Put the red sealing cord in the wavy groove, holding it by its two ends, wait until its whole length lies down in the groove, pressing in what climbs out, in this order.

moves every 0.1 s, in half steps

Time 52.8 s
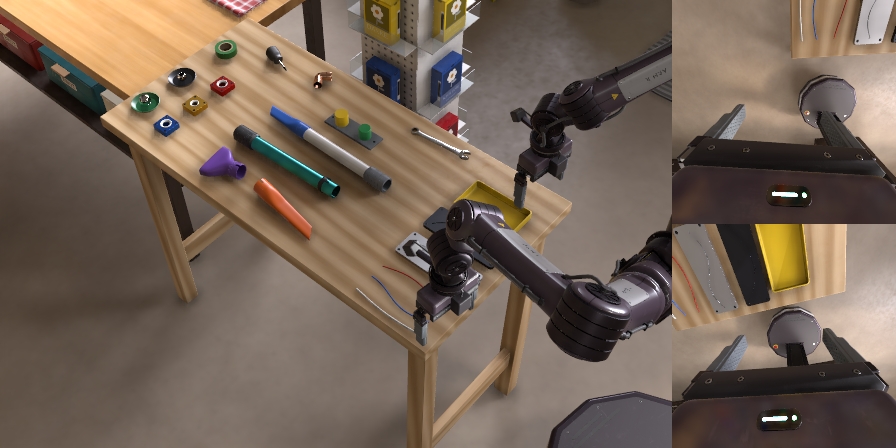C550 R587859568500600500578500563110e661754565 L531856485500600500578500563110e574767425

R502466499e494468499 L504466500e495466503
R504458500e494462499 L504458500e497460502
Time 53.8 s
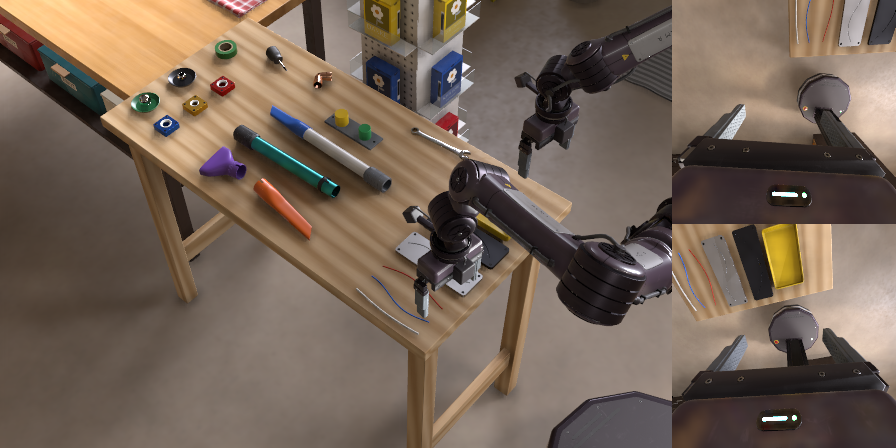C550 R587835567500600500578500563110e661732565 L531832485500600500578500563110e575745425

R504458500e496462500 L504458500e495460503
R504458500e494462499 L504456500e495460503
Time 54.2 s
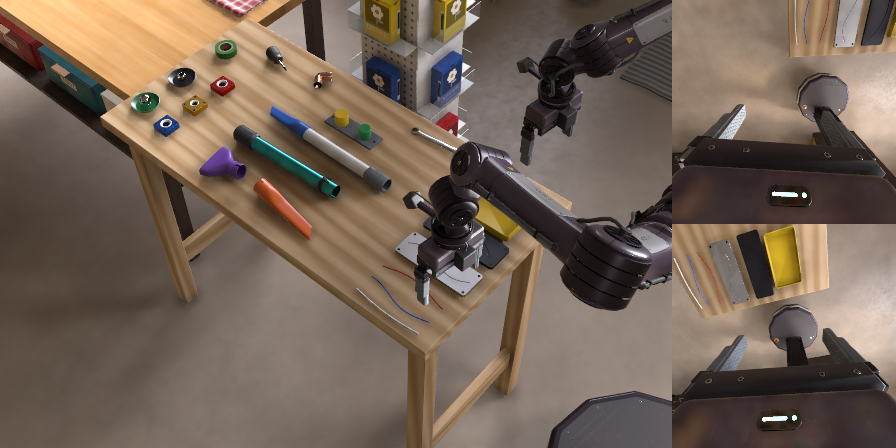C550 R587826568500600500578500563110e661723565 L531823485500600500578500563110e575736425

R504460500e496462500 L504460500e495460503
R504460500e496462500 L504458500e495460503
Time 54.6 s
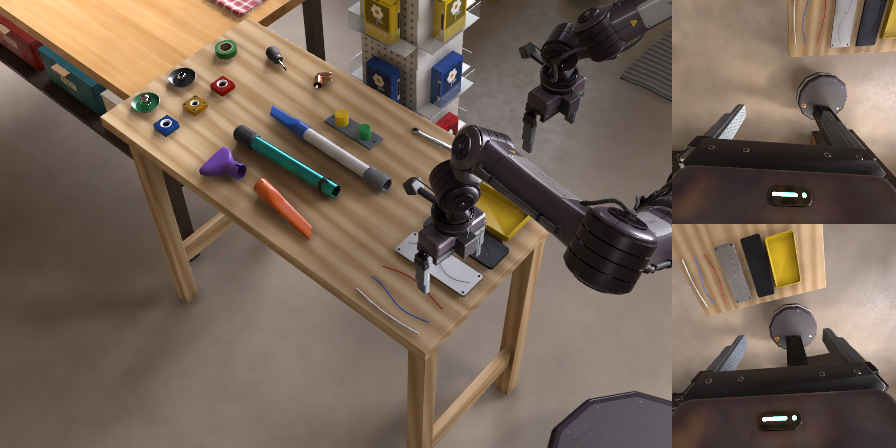C550 R587817568500600500578500563110e662714565 L531814485500600500578500563110e575727425

R503458498e494462499 L504458500e496460505
R502464499e493464500 L504462500e493462504
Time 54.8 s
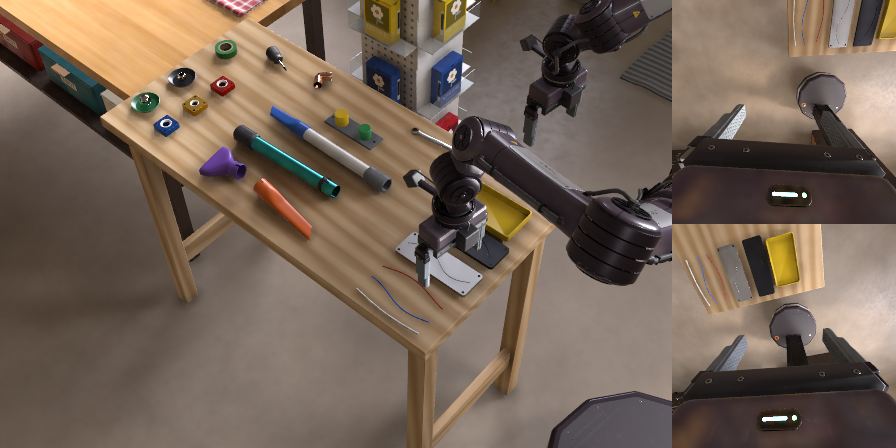C550 R587813567500600500578500563110e662709565 L531810485500600500578500563110e575722425

R503472501e489468502 L503472498e490464504
R503482501e492480503 L502482499e492476503
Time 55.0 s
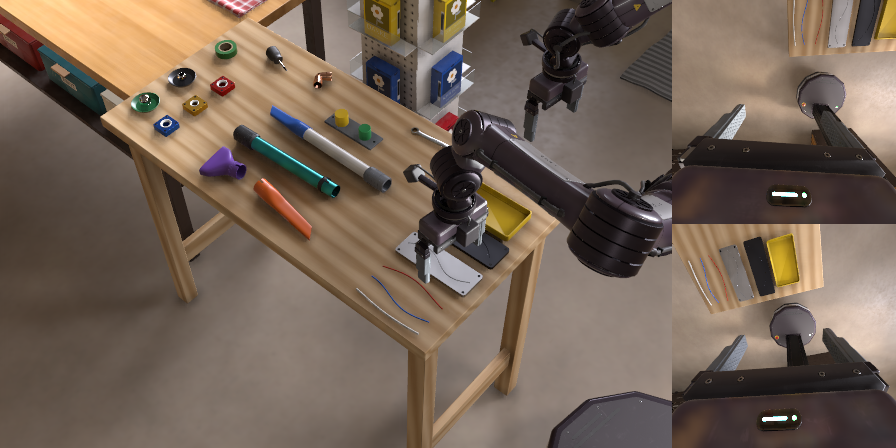C550 R587810568500600500578500563110e661705565 L531807485500600500578500563110e574718425

L503492501
R504498500
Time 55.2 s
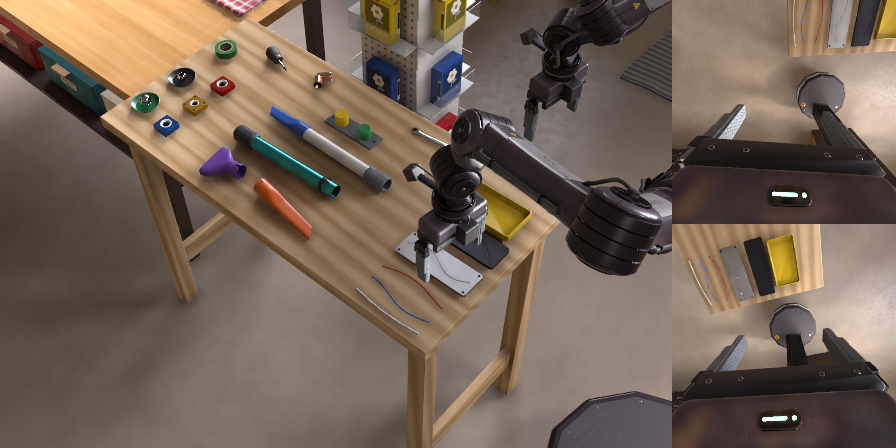C550 R587810568501600500578500563110e660704565 L531807485500600500578500563110e574717425

hold
hold
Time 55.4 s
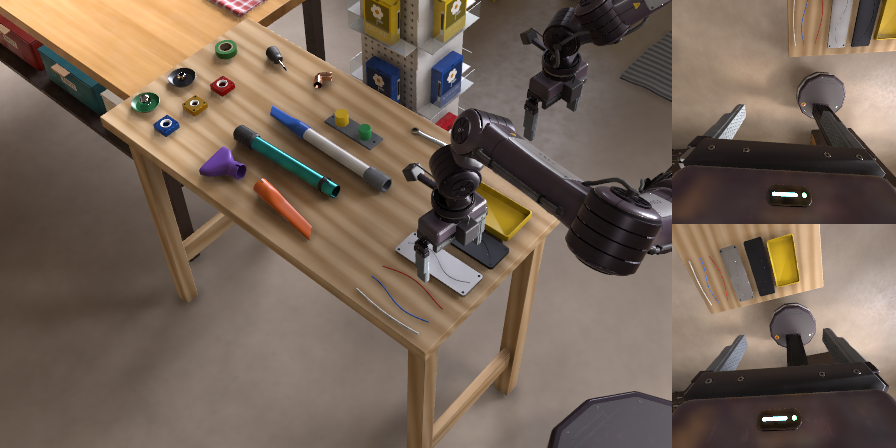C550 R587810568500600500578500563110e661704565 L531807485500600500578500563110e574717425

hold
B501501501
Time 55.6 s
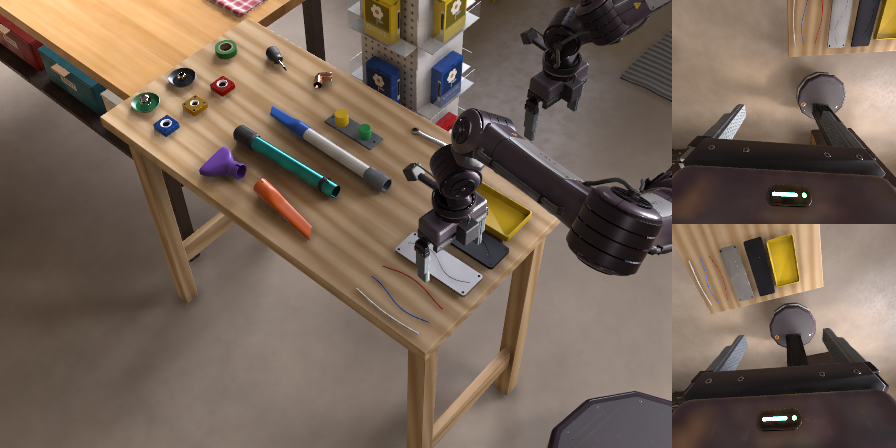C550 R587810568500600500578500563110e661704565 L531807485500600500578500563110e574717425

B505507509
B513517521
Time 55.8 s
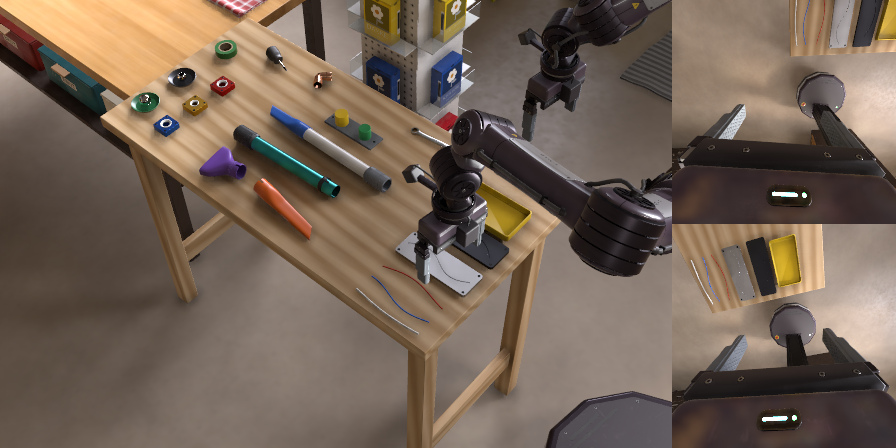C550 R585809566500600500577500564110e659704565 L530806482500600500576500565110e573717424

B522528535
B529537546
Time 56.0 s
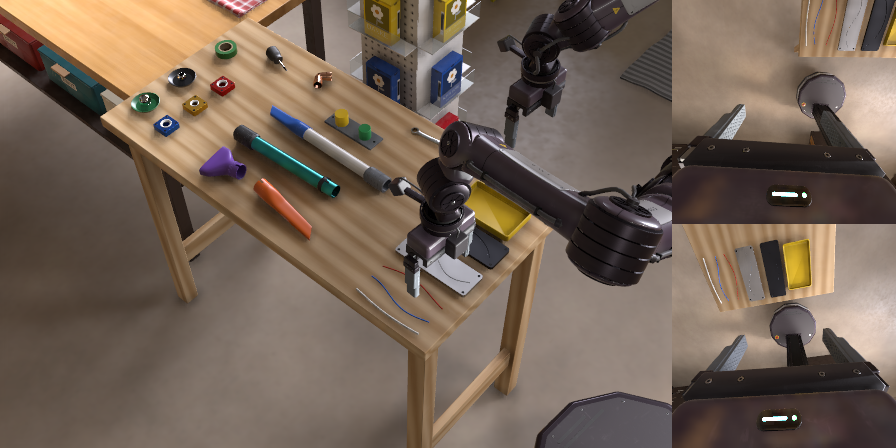C550 R572809561500600500573500569110e647705564 L523806474500600500572501569110e569717420

B533544554
B535548559
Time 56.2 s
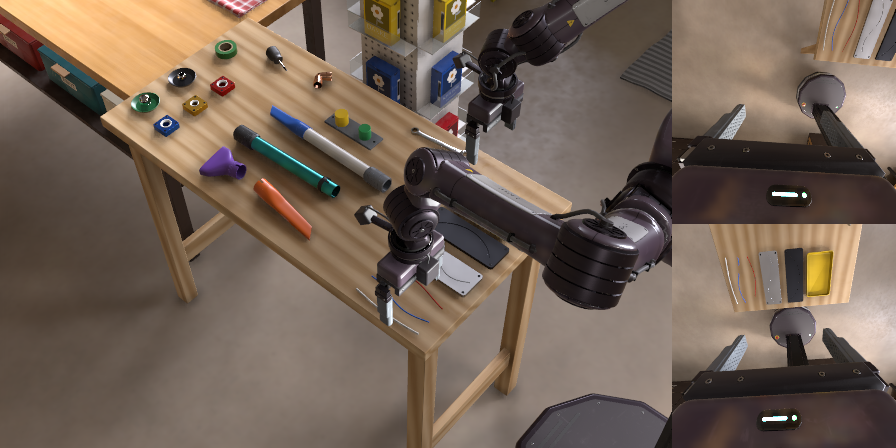C550 R551810552501600500566500575110e629705562 L510807461500600500566500575110e563717412

B535548559
B532544554
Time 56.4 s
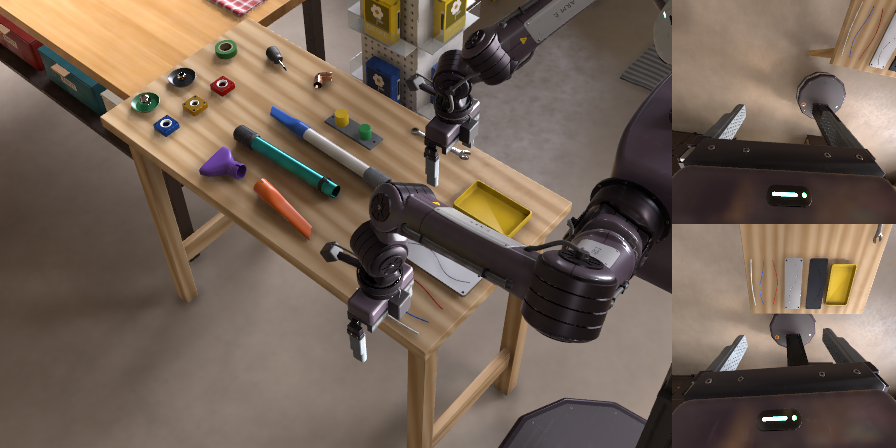C550 R532810540501600500559499580110e610704558 L499808446501600500559499581110e558717402

B528538547
B522529537
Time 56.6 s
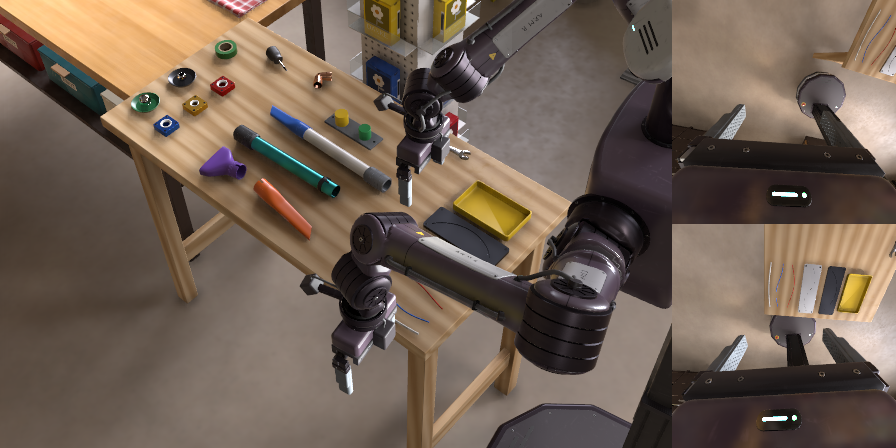C550 R520810530501600500554499584110e595704553 L494807434501600500553499584110e555717393

B514518523
B505507509
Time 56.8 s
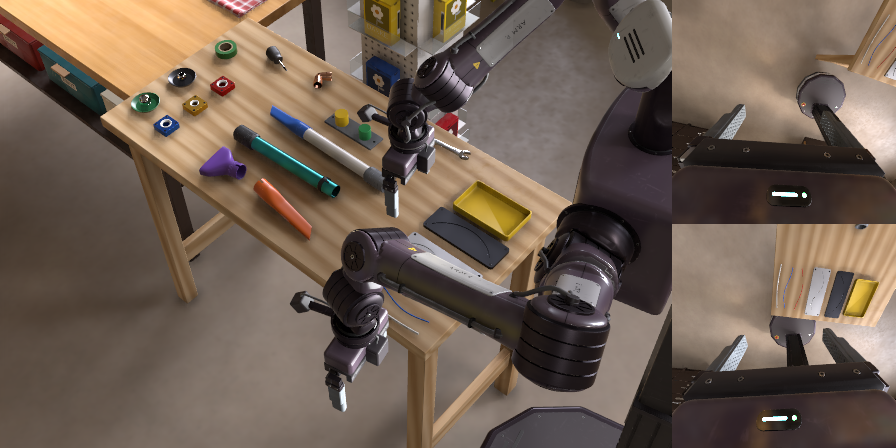C550 R515810526501600500551499586110e588704551 L492807429500600500551499586110e554717389

hold
hold
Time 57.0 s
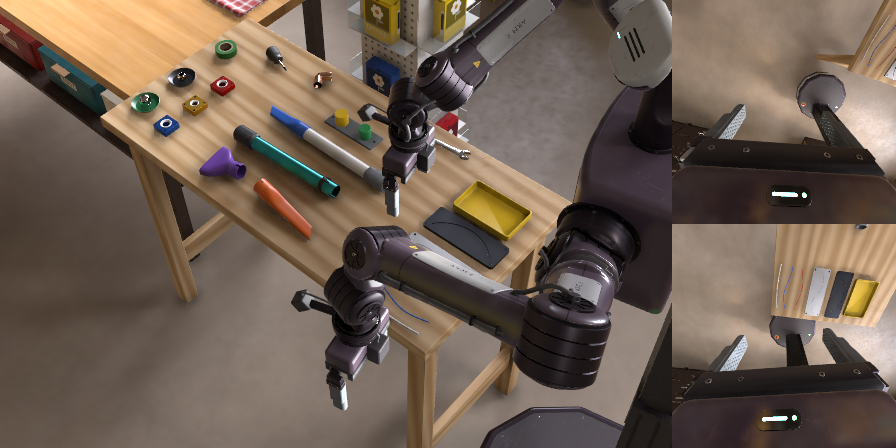C550 R517810527500600500551500586110e587704550 L493807430500600500551500586110e554717388

hold
hold
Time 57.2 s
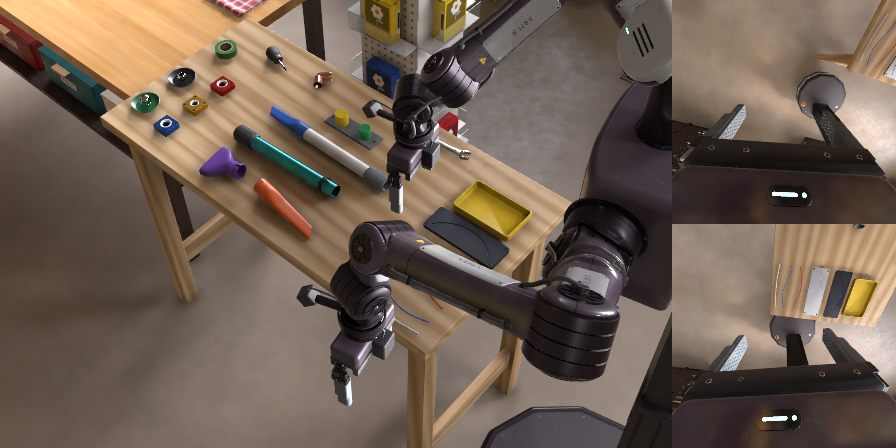C550 R518809528500600500552500586110e587704550 L494806431500600500551500586110e554717389

hold
hold
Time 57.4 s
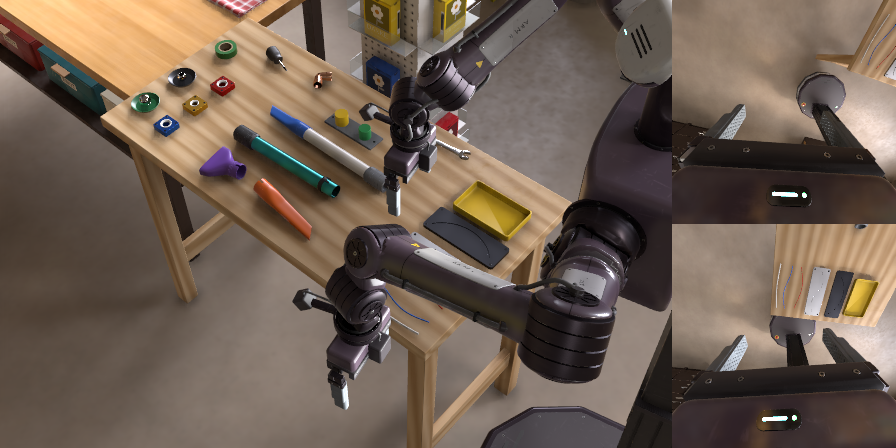C550 R516810526501600500551499586110e586705550 L492807429500600500551500586110e553717389

hold
hold
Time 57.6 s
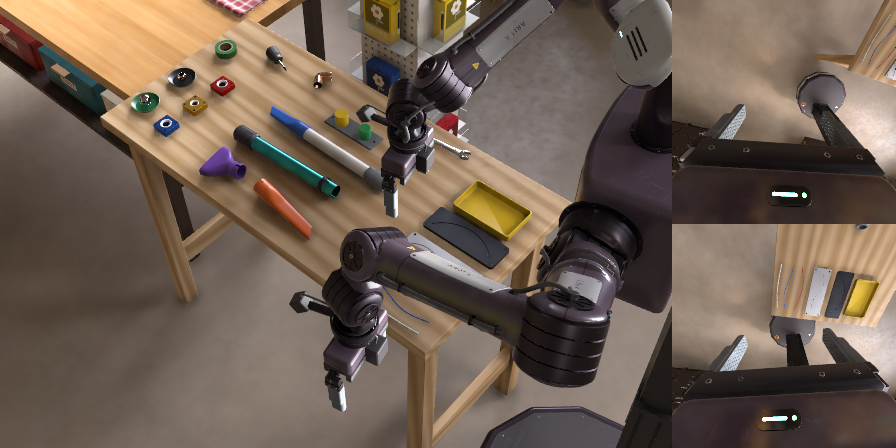C550 R516810526501600500551499586110e586704550 L492807429501600500551499586110e553717389

hold
hold
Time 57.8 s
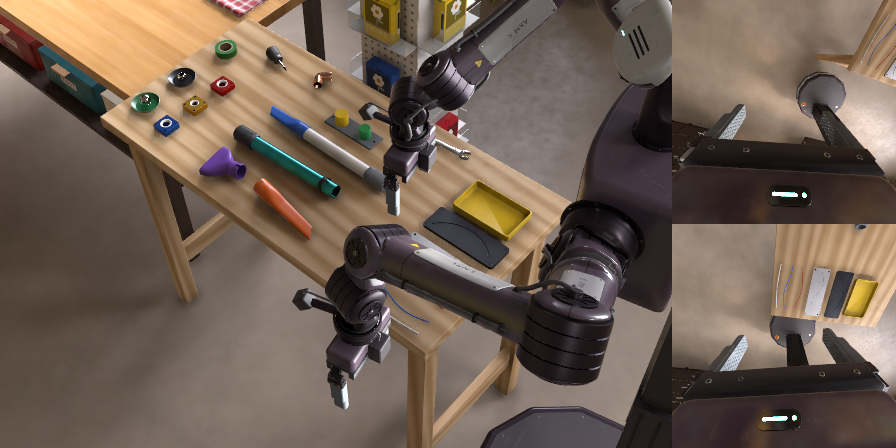C550 R517810527500600500552500586110e587704550 L493807430500600500551500586110e553717389

L501502502500502500500
L498512504502504499500
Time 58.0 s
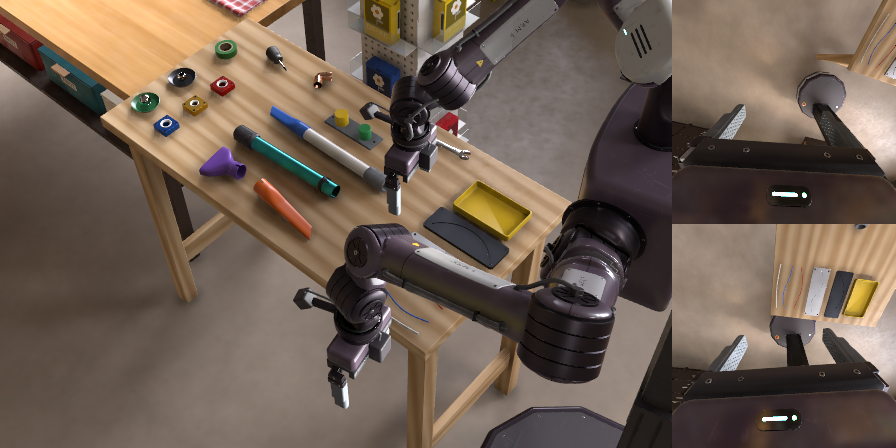C550 R517810527500600500551500586110e587704550 L493807430500600500552500585110e553717389

L496522509503510501500
L497530518504516502500e475522494
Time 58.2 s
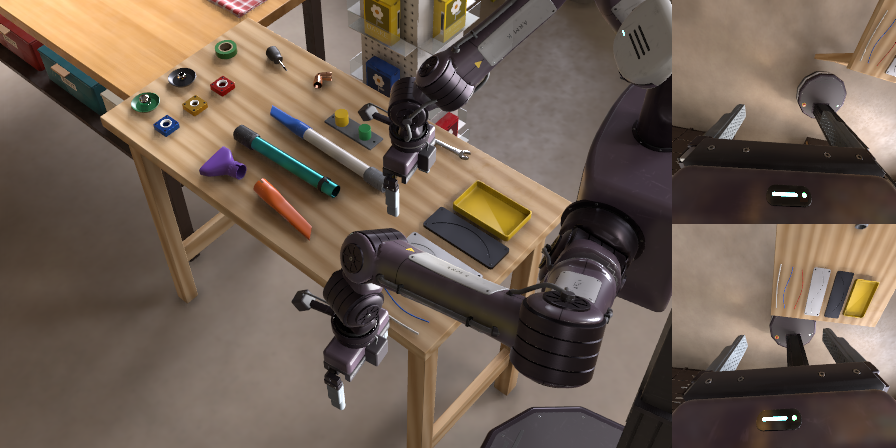C550 R516810527501600500551500586110e586704550 L492811431500600501556499583110e551718389

L498540527504520502500e467530493
L501550535507524503500e461536494
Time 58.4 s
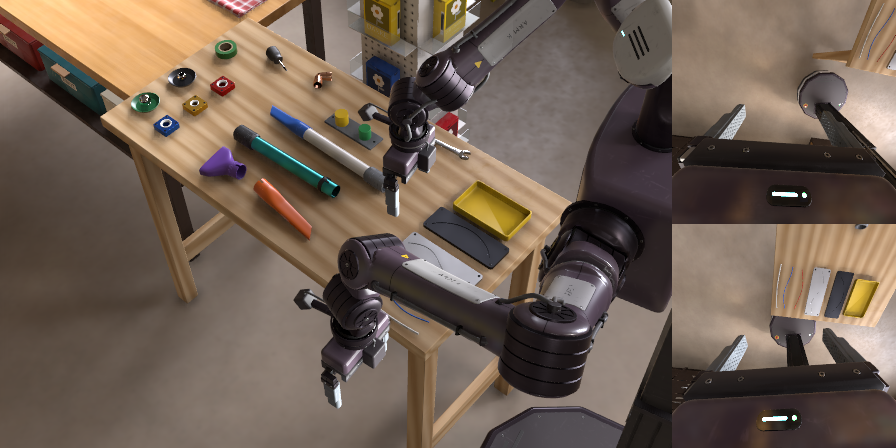C550 R516810527500600500551500586110e587704550 L491816435500600503563497578110e548722388

L501560542509526504500e457544492
R503500501 L502568548509530504500e455554488
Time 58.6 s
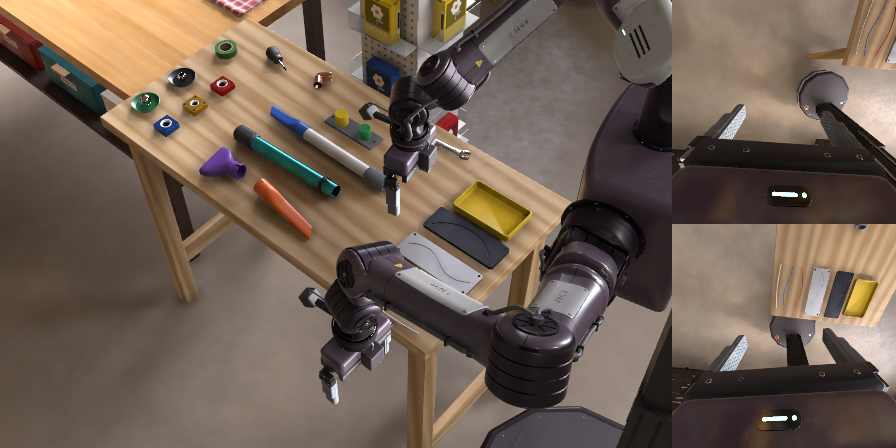C550 R516810527500600500551500586110e587704550 L491823439500600507571495571110e544726386

L507574555512532504500e454562491
L512578564516532506500e459574488
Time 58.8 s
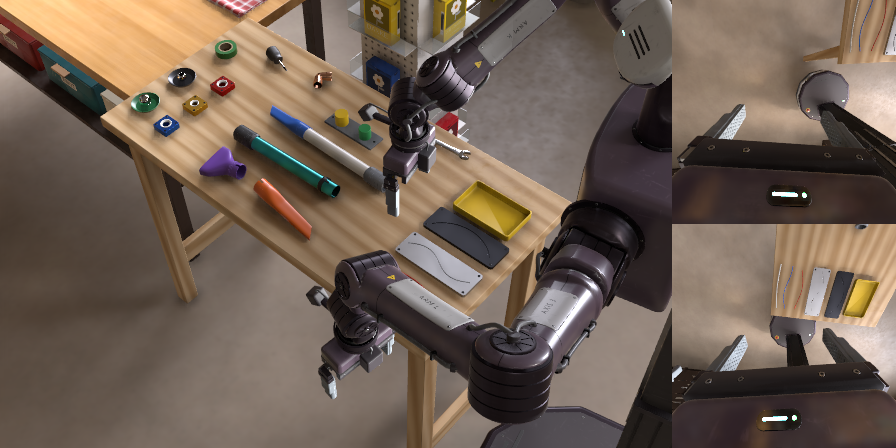C550 R516810527500600500551500586110e586704550 L491832446499599512579493561110e539733386

L521582570517530508500e464582488
L528582574518530510500e467592490
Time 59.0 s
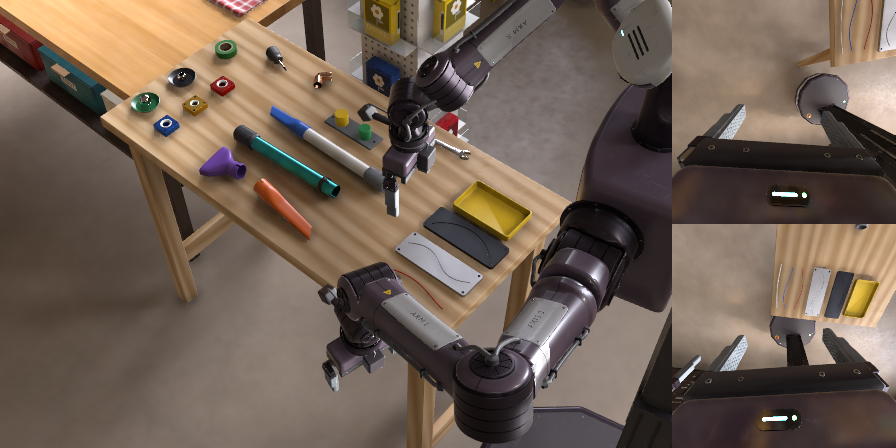C550 R516810527500600500551500586110e586704550 L493841454498598519586492551110e535742384

L533578578521526510500e476598492
L539574580522522512500e489604490
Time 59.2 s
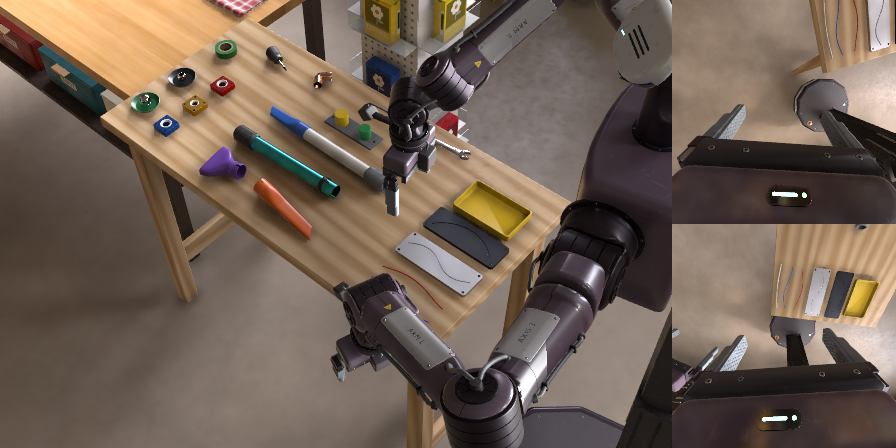C550 R516810527500600500551500586110e586704550 L497850462497596527590491542110e532752383

L542570578522518512500
L545564575520514513500e510608496
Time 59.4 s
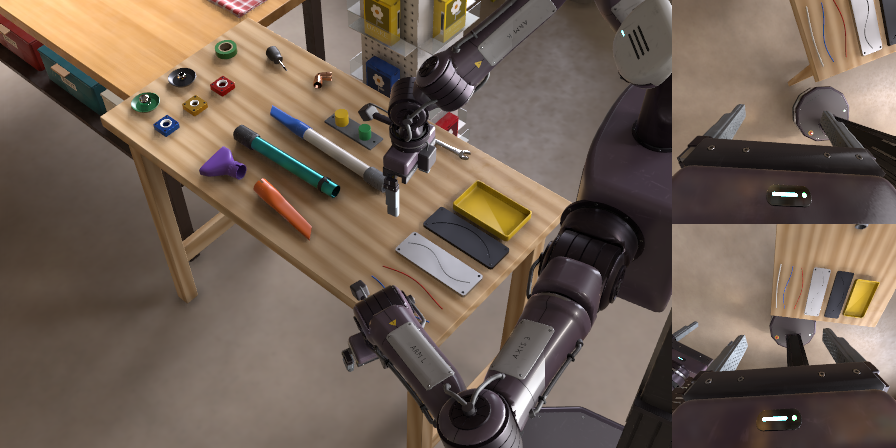C550 R516810527500600500551500586110e587704550 L501858471494594535593492535110e532764382

L548556569519508514500e523606499
L550550563516504514500e537604498
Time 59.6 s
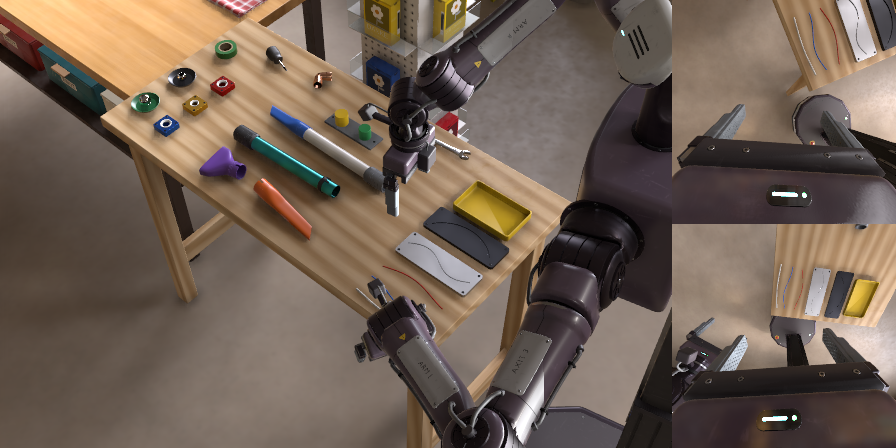C550 R516810527500600500551500586110e586704550 L506864478491591541595495532110e534775382

L548544553513498513500e546596502
L547538544509494511500e555592505
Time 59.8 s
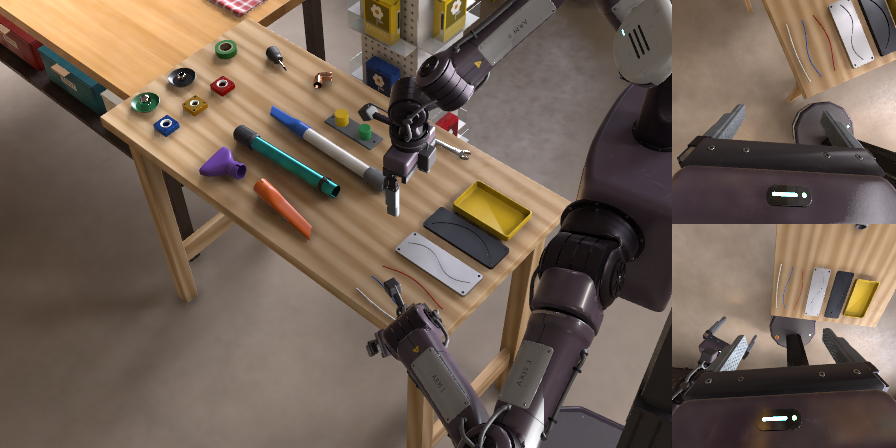C550 R516810527500600500551500586110e586704550 L511869484486588545594498533110e539786382

L545534533505490508500e564586507
L543532523502488506500e570576510
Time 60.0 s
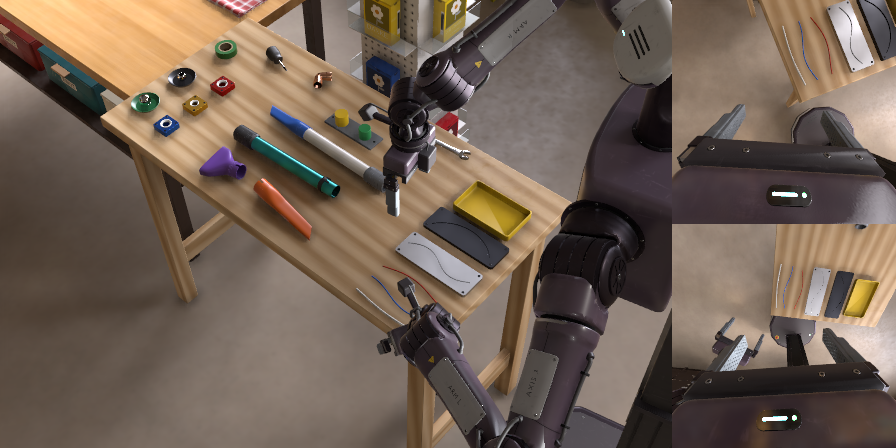C550 R516810527500600500551500586110e586704550 L516873487482587545593500537110e546796383

L542530514496486505500e572568513
L541526505494486502500e575558514
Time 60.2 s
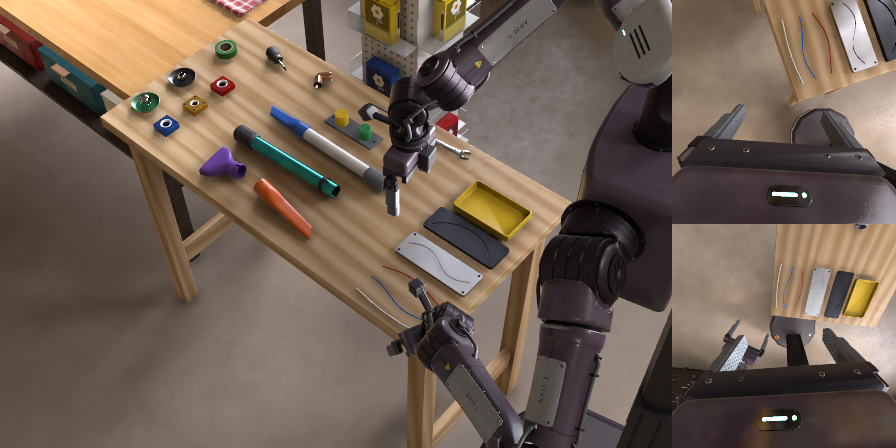C550 R516810527500600500551500586110e586704550 L520876488479588543591502542110e555803384

L541524498493486500500e573546515
L540522491490486499500e571536514
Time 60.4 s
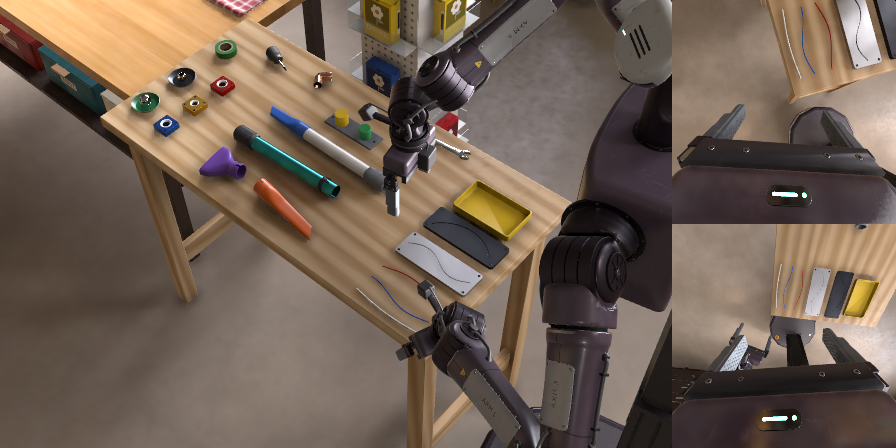C550 R516810527500600500551500586110e586704550 L524879487477589539588503547110e563808385

L537518488489486498500e565530516
L535516487490488495500e558524517
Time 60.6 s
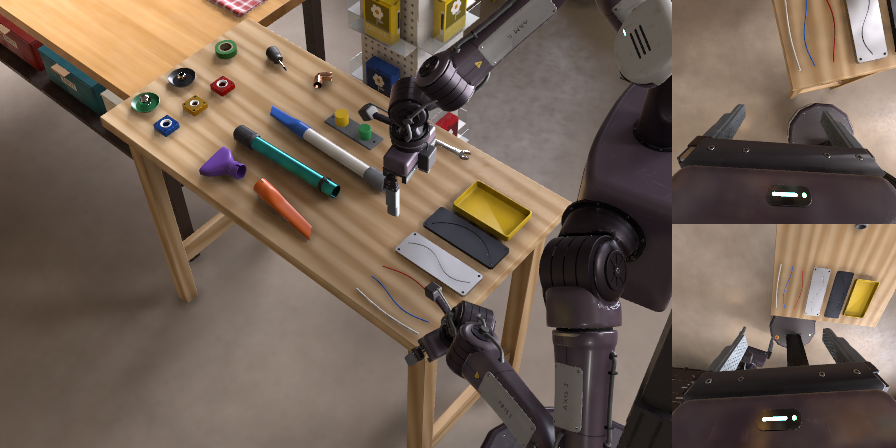C550 R516810527500600500551500586110e586705550 L528881486476591534586504551110e570811386

L530514488490490495500e551520517
L526510488492492495500e542514514
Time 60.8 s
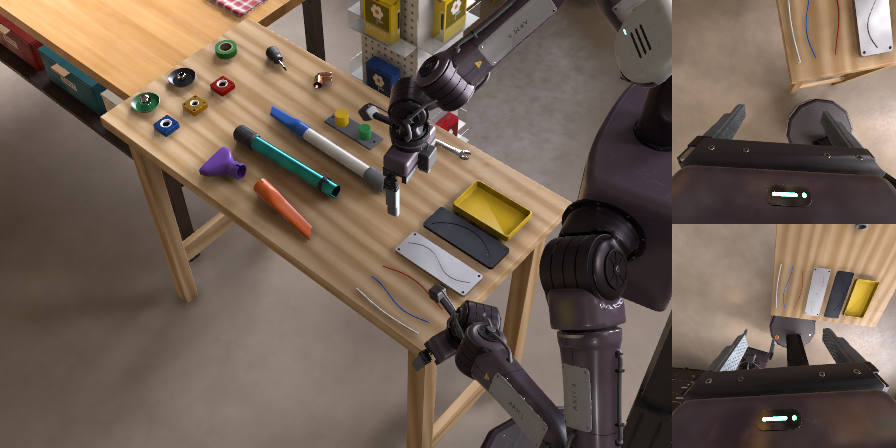C550 R516810527500600500551500586110e586704550 L531882485477593530584504554110e576813388

L524508489493494497500e534510509
L518506491493496497500e524508508
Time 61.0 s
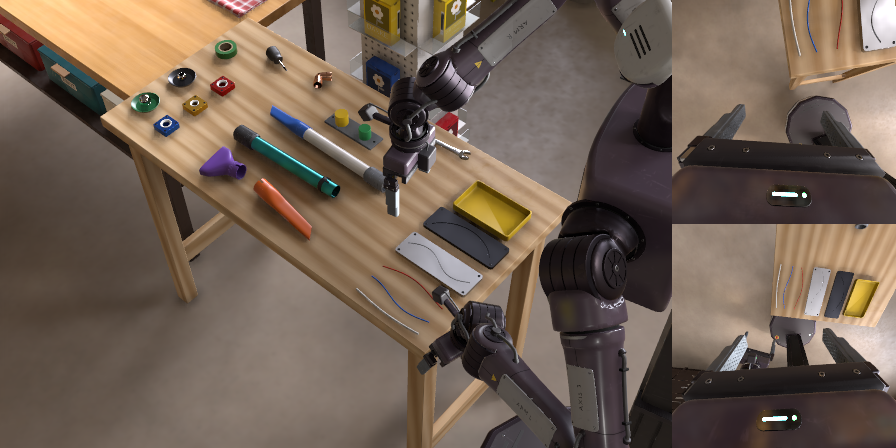C550 R516810527500600500551500586110e586705550 L533883483478594527583504555110e580814389

Le514506508
L504500500
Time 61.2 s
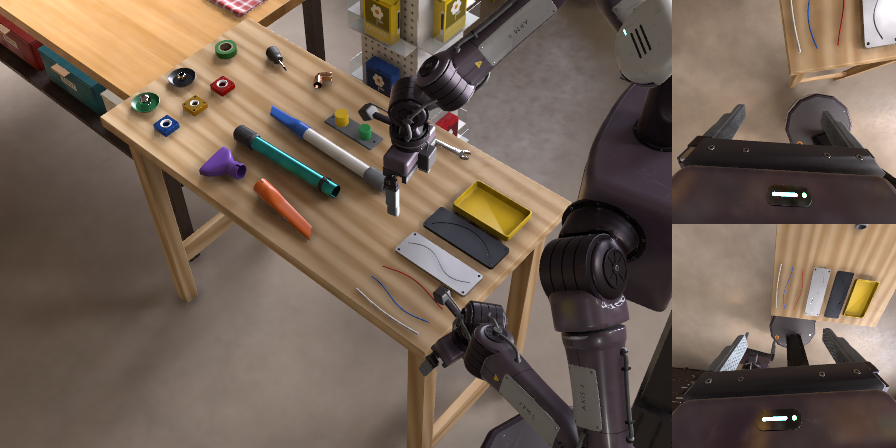C550 R516810527500600500551500586110e586704550 L533883483478594526583504556110e581814390

hold
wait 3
L506498501
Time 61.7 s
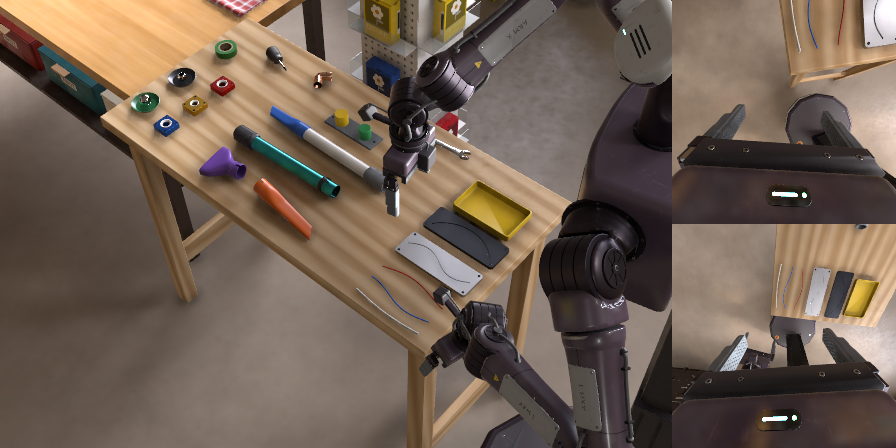C550 R516810527500600500551500586110e586704550 L534883483478594526583504556110e582814390

hold
L506498501
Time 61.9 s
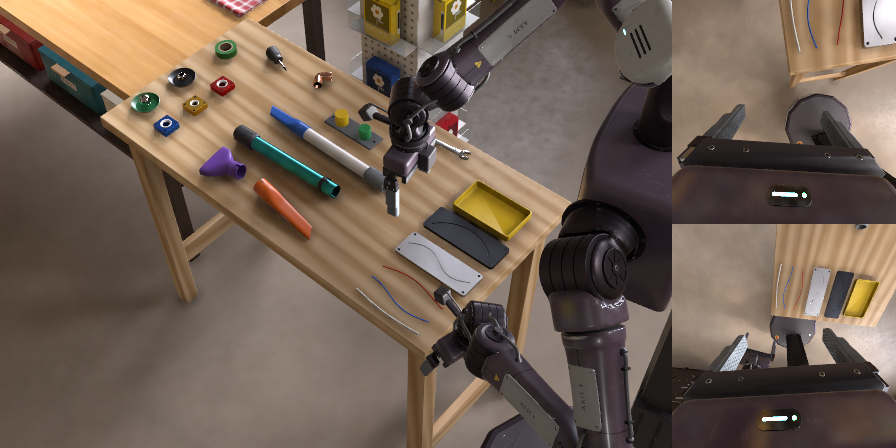C550 R516810527500600500551500586110e586704550 L534883483478594526583504556110e581814389

hold
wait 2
R504500500
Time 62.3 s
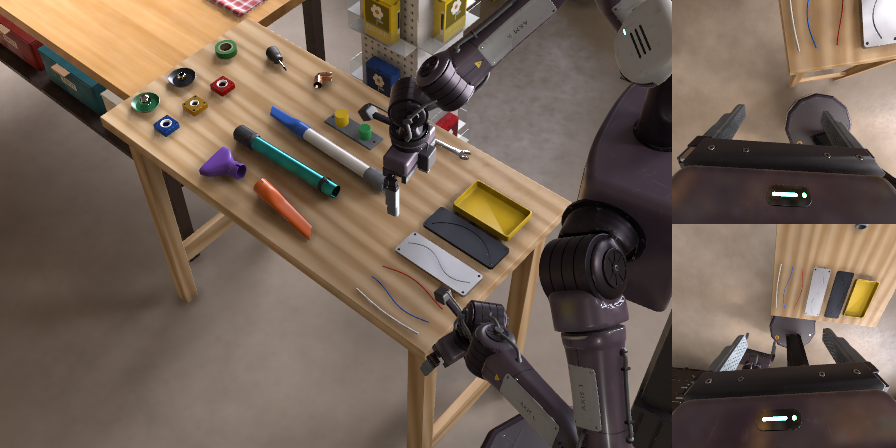C550 R516810527500600500551500586110e586704550 L534883483478594526583504556110e581814389

R504504495498504501500
R504512491494508502500
